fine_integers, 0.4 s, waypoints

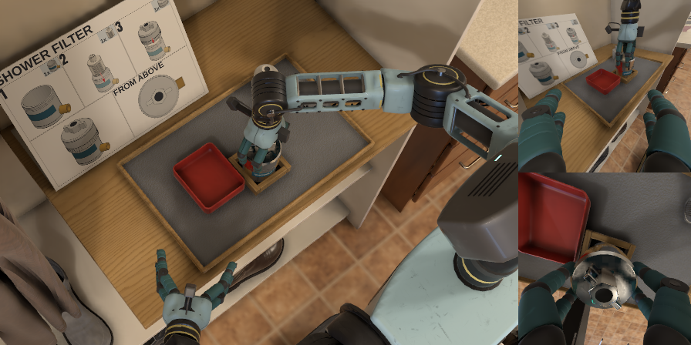R 521 -49 100, 0 0 -100, 31 -95 0, 72, tips 19 -44 131, 19 43 131, -19 42 131, -19 -43 131. L 378 236 176, 65 -66 -38, -73 -68 -7, 112, tips 19 66 131, 19 -66 131, -19 -66 131, -19 66 131. Base. Camera 57 440 1400, 29 -31 -90, -63 -77 6
52050,-4870,9988,31017,4857,14,7170,1916,-4443,13091,1857,4347,13087,-1857,4224,13112,-1857,-4320,13079,37785,23646,17576,21113,-9890,14592,11170,1856,6612,13103,1857,-6615,13100,-1857,-6615,13100,-1857,6616,13100,0,0,0

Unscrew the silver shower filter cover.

52127,-4977,9550,23678,20680,35,5649,1816,-1788,12738,1857,-18,11942,-1857,-37,11960,-1857,30,12030,37829,23659,17558,21133,-9907,14574,11170,1856,6612,13103,1857,-6616,13100,-1857,-6616,13100,-1857,6616,13100,13,-17,-3
